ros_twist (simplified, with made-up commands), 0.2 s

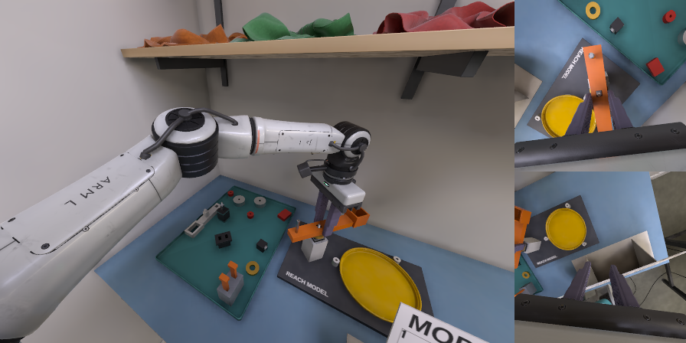R 334 -299 323, 0 0 -100, -65 -76 1, 40. L 525 -42 140, 0 -1 -100, 82 57 0, 32. Base. Camera 155 29 530, 80 27 -54, 32 -95 0

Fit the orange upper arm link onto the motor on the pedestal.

right_twist: {linear: {x: 0.000, y: 0.000, z: 0.000}, angular: {x: 0.00, y: 0.00, z: 0.00}}
right_gripper: {position: 0.040}
left_twist: {linear: {x: -0.003, y: -0.001, z: -0.017}, angular: {x: 0.00, y: 0.00, z: 0.00}}
left_gripper: {position: 0.000}
cmd_vel: {linear: {x: 0.000, y: 0.000}, angular: {z: 0.00}}
